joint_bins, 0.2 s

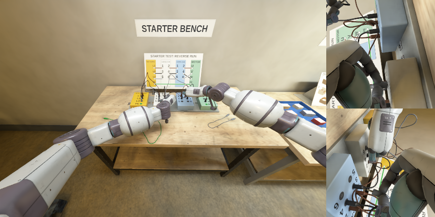R joints 74 53 -63 99 64 -25 -58, 854 -197 156, 84 -3 -55, 9 99 7, 0, tips 22 45 133, 27 69 135, 9 56 78. L joints 72 24 -74 91 -17 -55 14, 877 -10 81, 79 44 -42, -54 82 -17, 0, tips 21 -46 132, 27 -70 134, 9 -56 79. Torso joints 507. Base. Head 0 43. Camera 177 0 623, 73 0 -68, 0 -100 0

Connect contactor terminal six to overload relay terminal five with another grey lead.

128 128 128 128 128 128 128 0 128 128 128 128 128 128 128 128 128 127 128 128 127 126 130 130 0 128 128 128 128 128 128 128 128 128 128 128 128 128 128 128
